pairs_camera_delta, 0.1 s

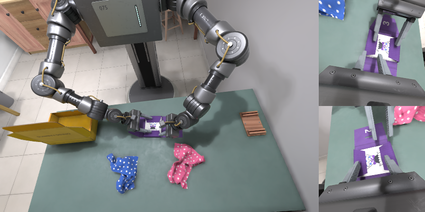R -57 105 841, 82 28 50, -3 89 -46, 71. L 12 132 796, -54 37 76, 4 -89 46, 32. Camera 813, -11 -46 -88

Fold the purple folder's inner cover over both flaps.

R: position x=+0 y=+1 z=+5 rotation rx=-0.3 ry=-0.5 rz=+0.2 grip=+1 | L: position x=+46 y=-8 z=+3 rotation rx=-0.2 ry=+9.1 rz=-5.3 grip=+1
